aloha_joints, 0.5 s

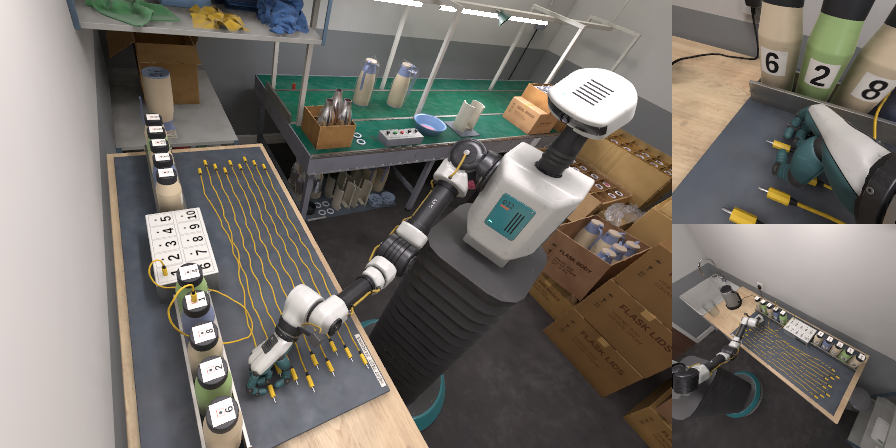R joints 41 -3 56 8 -52 28, 694 -147 18, 16 46 -87, 94 -33 0, 9, tips 18 30 106, 18 64 108, 7 44 74, -10 40 66, -21 39 60. Torso joints 427. Base. Camera 925 40 870, -62 -39 -68, -68 70 21
[0.719, -0.057, 0.970, 0.141, -0.906, 0.485, 0.09, 0.018, 0.030, 0.106, 0.018, 0.064, 0.108, 0.007, 0.044, 0.074, -0.010, 0.040, 0.066, -0.021, 0.039, 0.060, 0.427, 0.000, 0.000, 0.000]

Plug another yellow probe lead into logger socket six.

[0.716, -0.054, 0.904, 0.150, -0.836, 0.472, 0.10, 0.018, 0.030, 0.106, 0.018, 0.064, 0.107, 0.007, 0.044, 0.074, -0.010, 0.041, 0.065, -0.021, 0.039, 0.060, 0.427, 0.000, 0.000, 0.000]
